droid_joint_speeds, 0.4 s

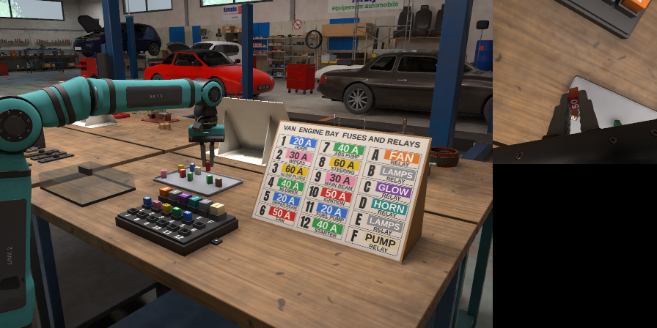R joints 5 3 90 0 86 -46, 694 -53 122, 1 1 -100, -66 76 0, 13. Base. Camera -164 -961 483, 72 63 -28, 65 -76 -1

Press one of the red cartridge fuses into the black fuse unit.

[0.36, -0.27, 0.29, 0.00, -0.02, -1.16, 1.00, 0.000, 0.000, 0.000]
